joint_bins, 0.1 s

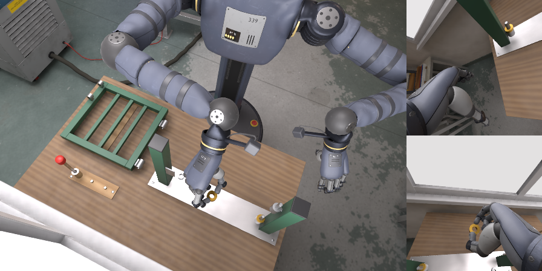R joints 95 11 -88 85 -129 81 -66, 640 60 287, 22 38 -90, 87 -49 0, 12, tips 18 28 107, 18 63 108, 6 45 63, -10 43 56, -22 42 51. L joints 59 76 -62 128 56 -94 61, 420 364 171, -27 15 -95, -92 -31 22, 96, tips 15 12 123, 21 -106 124, 4 -106 125, -13 -107 122, -28 -104 102. Torso joints 649. Base. Camera 816 46 966, -44 -8 -89, -29 95 6

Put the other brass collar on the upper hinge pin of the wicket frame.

128 120 130 123 131 122 119 0 128 128 128 128 128 128 128 128 128 128 128 128 128 128 128 128 128 128 128 128 128 128 255 128 128 128 128 128 128 128 128 128 128 128 128 128 128 128 128 128 128 128
